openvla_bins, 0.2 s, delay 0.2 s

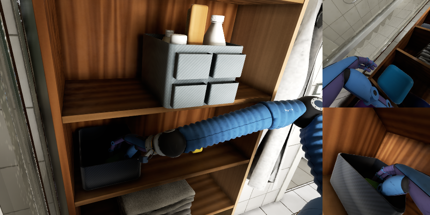R -157 198 723, -59 73 35, -60 -68 41, 54, tips 15 9 145, 23 77 142, 5 78 143, -10 79 138. L -148 875 684, 12 -55 83, 94 34 9, 116, tips 15 27 139, 23 -111 142, 6 -111 142, -11 -112 137. Camera 1512, 8 -90 -42

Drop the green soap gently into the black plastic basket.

128 128 128 128 128 128 87 127 114 129 129 137 131 128 134 130 128 130 129 128 128 128 128 128 128 255 128 128 128 128 128 128 128 128 128 128 128 128
